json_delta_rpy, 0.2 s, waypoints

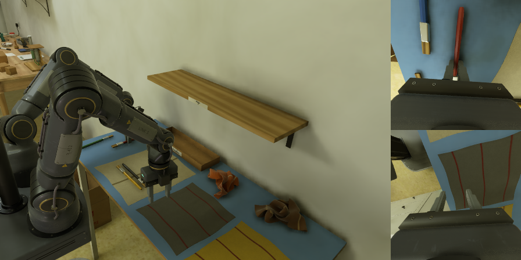R 350 -299 122, 0 1 -100, 99 -17 0, 50. L 535 244 13, 0 0 -100, 2 -100 0, 11. Base. Camera -74 -911 784, 60 64 -48, 75 -66 6

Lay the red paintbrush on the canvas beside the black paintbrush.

{"right": {"position": {"x": 0.1, "y": 0.0, "z": 0.0}}, "left": {"position": {"x": 0.0, "y": 0.2, "z": 10.2}, "rotation": {"roll": 0.0, "pitch": 0.1, "yaw": -0.5}, "grip": 0.00}}
